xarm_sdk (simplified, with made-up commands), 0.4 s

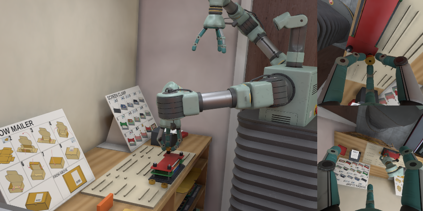R 382 1 512, 0 0 -100, 0 100 0, 142, tips 0 -82 147, 71 41 147, -71 41 147. L 451 219 92, 1 0 -100, 38 92 0, 27, tips 0 23 146, 18 -10 146, -18 -11 146. Base. Camera -282 1517 577, 51 -84 -20, -85 -53 6
right.set_servo_cartesian([381.7, 1.4, 511.8, -179.9, -0.2, 179.9])
right.set_gripper_position(850)
right.move_thumb(0.0, -81.8, 146.7)
right.move_index(70.7, 40.8, 146.7)
right.move_middle(-70.7, 40.8, 146.7)
left.set_servo_cartesian([450.7, 218.7, 91.5, 179.7, 0.2, 157.6])
left.set_gripper_position(162)
left.move_thumb(0.0, 22.6, 146.2)
left.move_index(17.8, -10.3, 146.0)
left.move_middle(-18.5, -10.8, 145.7)
base.move(0.0, 0.0, 0.0)

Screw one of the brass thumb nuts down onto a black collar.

right.set_servo_cartesian([381.6, 1.6, 511.8, -179.9, -0.3, 179.9])
left.set_servo_cartesian([450.4, 218.7, 91.1, 179.5, 0.3, 204.1])
left.set_gripper_position(109)
left.move_thumb(0.0, 18.0, 146.5)
left.move_index(13.5, -7.8, 146.7)
left.move_middle(-14.5, -8.3, 146.8)
base.move(0.1, 0.1, 0.0)
